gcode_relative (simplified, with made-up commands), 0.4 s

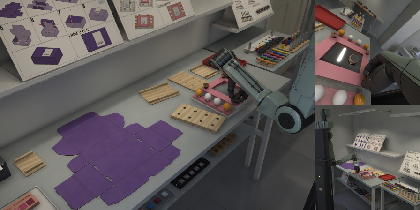R 250 -366 864, 0 0 -100, -83 -56 0, 16, tips 20 38 148, 31 73 150, 7 73 149, -14 51 67. Base. Camera 459 813 1623, 11 -82 -57, -99 -12 -2

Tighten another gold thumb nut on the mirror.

G91 G1 X0.2 Y-0.4 Z-0.9 A-0.3 B-0.1 C-2.1 S0.9
M100 (thumb) -2.8 -13.7 5.7
M100 (index) 1.3 7.2 2.9
M100 (middle) 0.1 6.8 4.3
